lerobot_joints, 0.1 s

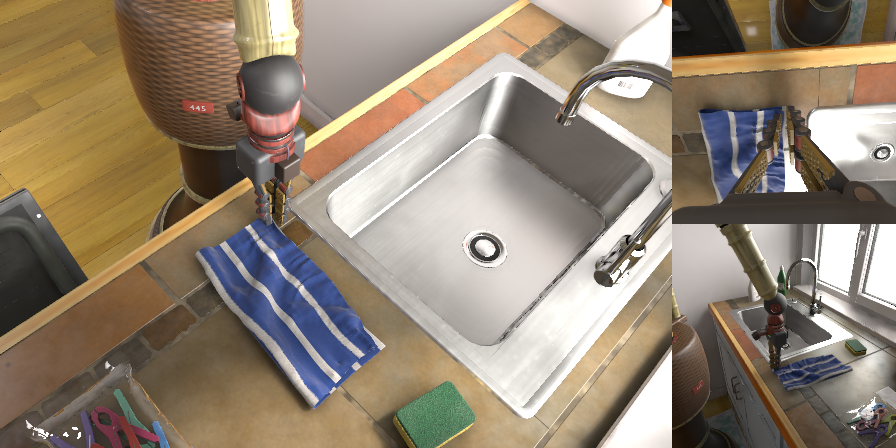R joints -22 13 43 99 0 25 -25, 475 177 199, 0 0 -100, -73 69 0, 8. Torso joints 351. Camera 1060 247 1006, -58 4 -81, -6 99 9
{"j1.pos": -21.6, "j2.pos": 12.7, "j3.pos": 42.7, "j4.pos": 99.0, "j5.pos": -0.1, "j6.pos": 25.5, "j7.pos": -24.9, "grip.pos": 6, "t1.pos": 350.5}

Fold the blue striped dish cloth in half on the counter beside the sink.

{"j1.pos": -21.7, "j2.pos": 11.6, "j3.pos": 42.2, "j4.pos": 99.5, "j5.pos": -0.1, "j6.pos": 26.5, "j7.pos": -24.9, "grip.pos": 12, "t1.pos": 350.5}
